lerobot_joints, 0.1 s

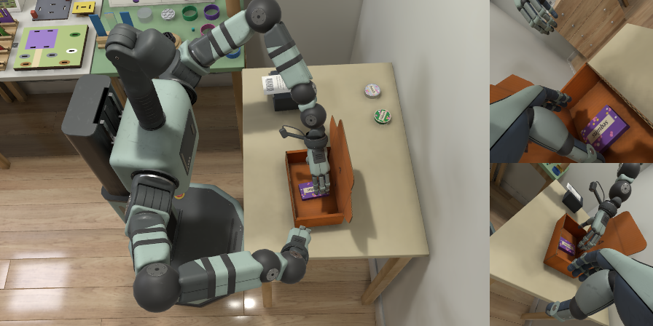R joints 155 50 18 111 21 -44 -100, 436 -236 961, 1 1 -100, 18 98 1, 55, tips 13 6 105, 17 73 105, 4 74 106, -10 74 102. L joints 130 17 36 106 4 -15 -66, 478 7 895, 1 -1 -100, -31 95 -1, 81, tips 13 10 103, 17 -89 104, 3 -90 105, -11 -90 102. Torso joints 655. Base. Camera 422 -620 2155, -11 46 -88, 99 12 -5
{"right_j1.pos": 155.5, "right_j2.pos": 49.9, "right_j3.pos": 17.8, "right_j4.pos": 111.2, "right_j5.pos": 20.9, "right_j6.pos": -43.9, "right_j7.pos": -100.0, "right_grip.pos": 68, "right_thumb_x.pos": 12.6, "right_thumb_y.pos": 5.6, "right_thumb_z.pos": 104.7, "right_index_x.pos": 17.2, "right_index_y.pos": 72.7, "right_index_z.pos": 105.0, "right_middle_x.pos": 3.7, "right_middle_y.pos": 73.5, "right_middle_z.pos": 105.5, "right_ring_x.pos": -10.3, "right_ring_y.pos": 73.9, "right_ring_z.pos": 102.1, "left_j1.pos": 130.3, "left_j2.pos": 16.7, "left_j3.pos": 36.3, "left_j4.pos": 106.1, "left_j5.pos": 4.1, "left_j6.pos": -14.8, "left_j7.pos": -65.7, "left_grip.pos": 100, "left_thumb_x.pos": 13.1, "left_thumb_y.pos": 10.4, "left_thumb_z.pos": 103.2, "left_index_x.pos": 17.4, "left_index_y.pos": -88.7, "left_index_z.pos": 104.4, "left_middle_x.pos": 3.5, "left_middle_y.pos": -89.6, "left_middle_z.pos": 105.2, "left_ring_x.pos": -10.8, "left_ring_y.pos": -90.4, "left_ring_z.pos": 102.1, "t1.pos": 655.0, "forward.pos": 0.0, "left.pos": 0.0, "turn_left.pos": 0.0}

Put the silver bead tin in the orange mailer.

{"right_j1.pos": 155.4, "right_j2.pos": 49.8, "right_j3.pos": 17.9, "right_j4.pos": 111.2, "right_j5.pos": 20.8, "right_j6.pos": -43.9, "right_j7.pos": -99.9, "right_grip.pos": 68, "right_thumb_x.pos": 12.7, "right_thumb_y.pos": 5.0, "right_thumb_z.pos": 104.0, "right_index_x.pos": 17.2, "right_index_y.pos": 73.0, "right_index_z.pos": 104.7, "right_middle_x.pos": 3.5, "right_middle_y.pos": 74.0, "right_middle_z.pos": 105.8, "right_ring_x.pos": -10.3, "right_ring_y.pos": 74.2, "right_ring_z.pos": 102.1, "left_j1.pos": 138.0, "left_j2.pos": 22.0, "left_j3.pos": 34.9, "left_j4.pos": 112.7, "left_j5.pos": 6.6, "left_j6.pos": -14.6, "left_j7.pos": -62.0, "left_grip.pos": 100, "left_thumb_x.pos": 13.0, "left_thumb_y.pos": 9.9, "left_thumb_z.pos": 103.7, "left_index_x.pos": 17.3, "left_index_y.pos": -88.6, "left_index_z.pos": 104.5, "left_middle_x.pos": 3.8, "left_middle_y.pos": -89.1, "left_middle_z.pos": 105.1, "left_ring_x.pos": -10.8, "left_ring_y.pos": -90.4, "left_ring_z.pos": 102.2, "t1.pos": 654.9, "forward.pos": 0.1, "left.pos": 0.0, "turn_left.pos": 0.0}
